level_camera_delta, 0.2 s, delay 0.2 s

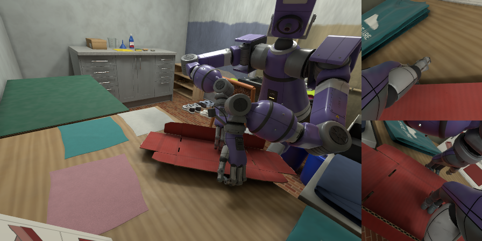R 200 377 568, -1 100 -6, -11 -6 -99, 94, tips 15 -13 123, 21 96 126, 4 97 126, -13 97 121. L 158 390 408, -28 95 14, -34 -24 91, 0, tips 65 -96 80, 23 -81 105, 5 -84 111, -13 -79 106. Base. Camera 406, 4 46 89, 100 -8 0

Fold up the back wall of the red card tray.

R499504494504500500496t499504501i500500500m500500500r500498500 L501500502500505500500t501501500i500500500m500499501r499501501 B500500500
